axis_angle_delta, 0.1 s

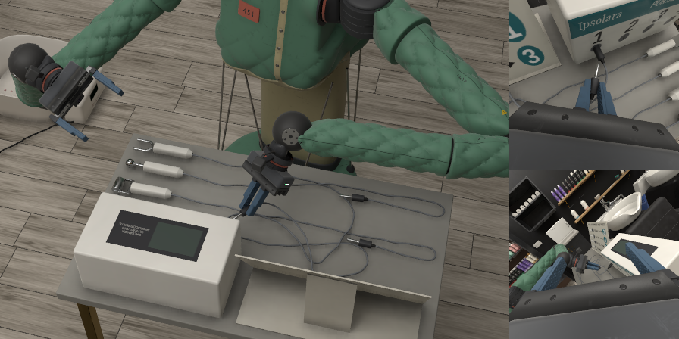R 717 -110 330, 20 97 -12, 88 -23 -42, 110. L 632 191 83, 55 -25 -80, -41 -91 0, 14. Camera 1683 736 1595, -58 -29 -76, -44 90 -1

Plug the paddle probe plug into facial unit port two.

right position: 0.0 0.0 0.0; rotation: 0.50 -0.85 -0.18 0.1
left position: 0.0 -4.2 0.1; rotation: -0.01 0.01 1.00 9.5; gripper: 0.0
